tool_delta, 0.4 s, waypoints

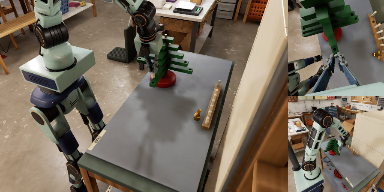R 34 523 818, 13 95 28, 92 -1 -40, 12. Base. Camera 707, -1 64 77, 100 1 0

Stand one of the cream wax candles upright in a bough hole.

R497500508501500500496 B500500500
